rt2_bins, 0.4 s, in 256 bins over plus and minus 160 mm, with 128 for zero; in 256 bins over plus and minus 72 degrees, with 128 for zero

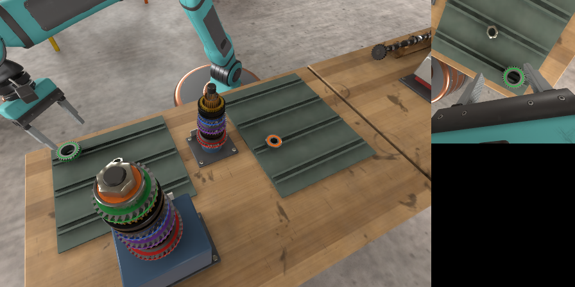R 559 -646 104, 25 26 -93, 71 -70 0, 78. Camera 1014 -424 559, -54 21 -82, 34 94 1

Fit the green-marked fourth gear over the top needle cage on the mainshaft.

0 125 116 117 129 128 127 75
